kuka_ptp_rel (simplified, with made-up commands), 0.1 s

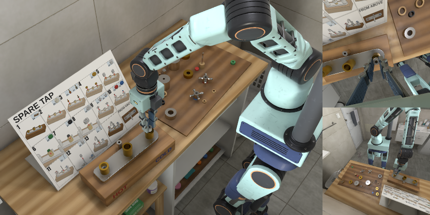R joints -77 40 -45 116 43 42 13, 358 287 139, 0 0 -100, -14 -99 0, 18. Torso joints 446. Base. Camera -144 858 1126, 40 -51 -76, -79 -61 -1

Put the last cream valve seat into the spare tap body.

PTP_REL {A1 0.17, A2 0.17, A3 0.21, A4 -0.02, A5 0.16, A6 -0.16, A7 -0.12}
GRIP(9.0)
